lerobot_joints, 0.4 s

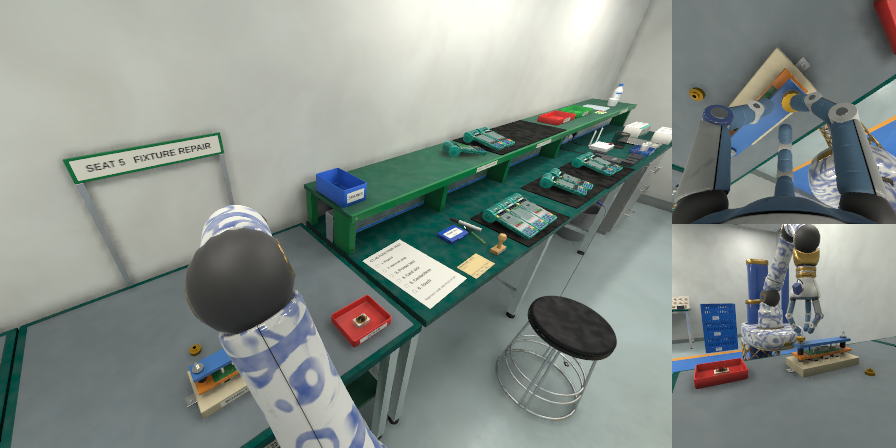R joints -21 27 -37 100 19 59 144, 515 -55 137, 0 0 -100, -97 -25 0, 30, tips 0 -22 145, 21 5 145, -20 14 146. Torso joints 431. Base. Camera 12 99 723, 68 -49 -54, -58 -81 0
{"j1.pos": -21.3, "j2.pos": 27.4, "j3.pos": -36.7, "j4.pos": 99.6, "j5.pos": 18.6, "j6.pos": 59.1, "j7.pos": 143.5, "grip.pos": 21, "thumb_x.pos": 0.0, "thumb_y.pos": -22.3, "thumb_z.pos": 145.0, "index_x.pos": 20.8, "index_y.pos": 4.9, "index_z.pos": 145.1, "middle_x.pos": -20.5, "middle_y.pos": 13.9, "middle_z.pos": 145.8, "t1.pos": 431.1, "forward.pos": 0.0, "left.pos": 0.0, "turn_left.pos": 0.0}

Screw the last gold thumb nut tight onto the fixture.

{"j1.pos": -18.8, "j2.pos": 29.7, "j3.pos": -27.8, "j4.pos": 91.5, "j5.pos": 15.0, "j6.pos": 62.4, "j7.pos": 117.6, "grip.pos": 60, "thumb_x.pos": 0.0, "thumb_y.pos": -53.0, "thumb_z.pos": 146.1, "index_x.pos": 46.0, "index_y.pos": 25.8, "index_z.pos": 146.2, "middle_x.pos": -46.9, "middle_y.pos": 26.7, "middle_z.pos": 146.5, "t1.pos": 431.0, "forward.pos": 0.0, "left.pos": 0.0, "turn_left.pos": 0.0}
